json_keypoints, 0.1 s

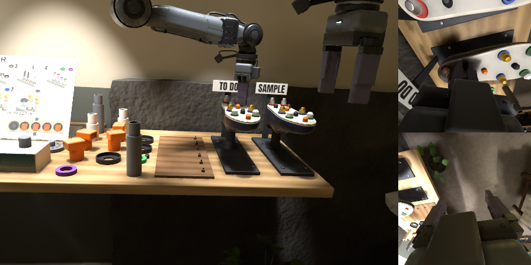R 525 -101 286, 0 0 -100, 0 -100 0, 94. L 470 381 175, 0 0 -100, -38 -92 0, 13. Base. Camera 239 -600 345, 10 96 -27, 99 -8 6
{"right": {"points": [525.0, -100.6, 406.0, 525.0, -43.6, 286.0, 525.0, -157.6, 286.0]}, "left": {"points": [469.9, 381.5, 295.4, 464.2, 366.4, 175.4, 476.6, 396.6, 175.5]}, "base": [0.0, 0.0, 0.000]}

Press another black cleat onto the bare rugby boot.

{"right": {"points": [524.9, -100.6, 405.5, 524.9, -43.6, 285.5, 524.9, -157.6, 285.6]}, "left": {"points": [470.0, 381.5, 294.4, 461.3, 359.5, 174.4, 479.5, 403.5, 174.5]}}
